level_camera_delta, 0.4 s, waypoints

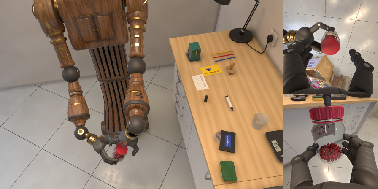R -214 1178 516, 84 33 -42, -40 -13 -91, 63, tips 0 -42 145, 23 38 146, 0 38 146, -23 38 147. L -172 1077 514, -36 93 3, 83 34 -45, 105, tips 0 62 145, 23 -61 147, 0 -60 147, -23 -61 147. Camera 1165, -6 79 62, 100 7 0

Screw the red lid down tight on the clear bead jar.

R500500500500500500485t500536490i500480496m500480496r500479496 L513500507521442517501t500501500i500499500m500499500r500500500
